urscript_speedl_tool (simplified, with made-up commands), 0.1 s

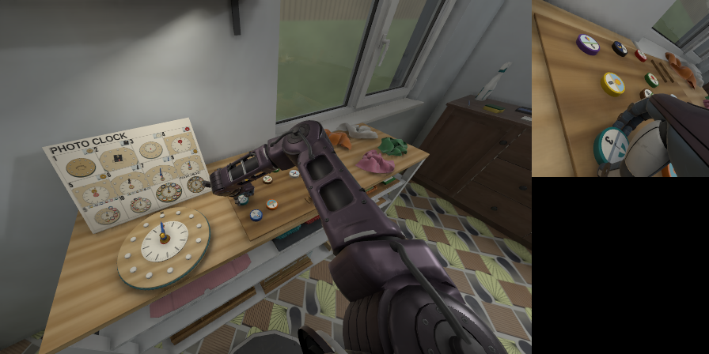R -91 529 456, 0 100 0, 46 0 89, 40, tips 13 12 104, 20 64 105, 6 64 105, -8 34 53, -17 33 48. Base. Camera 551, 0 67 74, 100 0 0

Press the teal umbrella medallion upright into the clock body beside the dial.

speedl(in_tool([0.000, 0.001, -0.090, 0.00, 0.00, 0.00]), a=5)
rq_move(178)
set_thumb([0.000, 0.000, 0.000])
set_index([0.000, 0.000, 0.000])
set_middle([0.000, 0.000, 0.000])
set_ring([0.000, 0.000, 0.000])
set_little([0.000, 0.000, 0.000])
set_base([0.000, 0.000, 0.00])
